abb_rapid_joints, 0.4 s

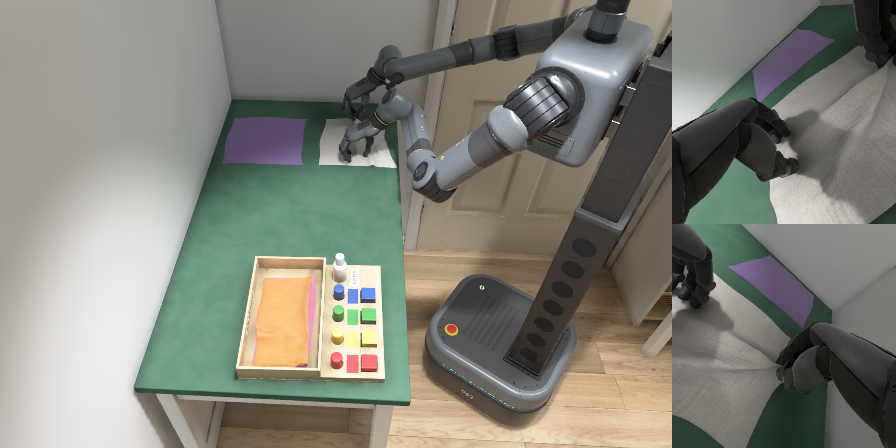R joints 55 26 -63 62 57 -42 10, 700 -42 37, -2 -1 -100, 80 60 -2, 0, tips 18 46 120, 25 60 124, 6 61 124, -13 56 121. L joints 30 18 -51 82 -3 -87 92, 595 100 17, 0 1 -100, -79 -61 0, 35, tips 17 -21 124, 26 -72 125, 6 -73 125, -15 -72 121. Torso joints 709. Base. Camera -152 1176 1051, 42 -55 -72, -79 -61 0
T_ROB_R: MoveAbsJ [54.6,25.8,-63.1,62.2,56.5,-41.8,10.2], vmax, fine, tool0;
T_ROB_R: g_MoveTo 0.0;
T_ROB_R: Set_thumb [17.6,45.6,120.1];
T_ROB_R: Set_index [24.7,60.2,123.9];
T_ROB_R: Set_middle [5.6,61.3,124.1];
T_ROB_R: Set_ring [-13.4,56.4,121.3];
T_ROB_L: MoveAbsJ [29.8,18.4,-51.3,82.3,-2.6,-87.4,91.6], vmax, fine, tool0;
T_ROB_L: g_MoveTo 34.7;
T_ROB_L: Set_thumb [16.8,-21.2,123.7];
T_ROB_L: Set_index [25.8,-72.2,124.5];
T_ROB_L: Set_middle [5.6,-72.7,124.7];
T_ROB_L: Set_ring [-14.9,-72.4,121.3];
Set_torso [708.7];
Set_base [0.0,0.0,0.0];

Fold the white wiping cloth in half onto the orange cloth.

T_ROB_R: MoveAbsJ [54.7,25.6,-63.1,61.8,56.8,-41.8,9.8], vmax, fine, tool0;
T_ROB_R: Set_thumb [20.7,67.9,107.9];
T_ROB_R: Set_index [23.8,43.7,117.6];
T_ROB_R: Set_middle [5.6,51.1,119.9];
T_ROB_R: Set_ring [-13.6,57.0,121.3];
T_ROB_L: MoveAbsJ [29.9,18.1,-51.5,81.1,-2.7,-86.7,91.8], vmax, fine, tool0;
T_ROB_L: g_MoveTo 35.0;
T_ROB_L: Set_thumb [16.8,-21.0,123.7];
T_ROB_L: Set_index [25.7,-72.1,124.5];
T_ROB_L: Set_middle [5.6,-72.4,124.6];
T_ROB_L: Set_ring [-14.8,-70.5,121.3];
